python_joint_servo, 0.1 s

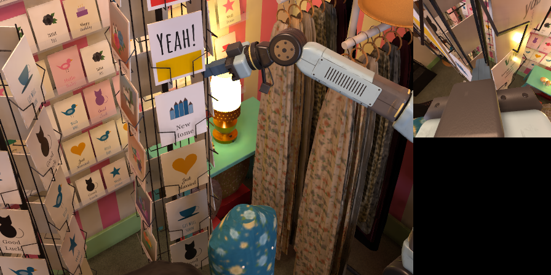R joints -2 -1 24 75 20 44 -21, 707 333 1568, 68 60 -43, 66 -75 0, 0. Camera -247 1031 2389, 61 -44 -66, -60 -80 -2
arm.servo_j([-0.029, -0.026, 0.424, 1.308, 0.356, 0.771, -0.365])
arm.gripper.move(0.000)

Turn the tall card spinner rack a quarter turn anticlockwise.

arm.servo_j([0.009, 0.032, 0.366, 1.246, 0.582, 0.880, -0.632])
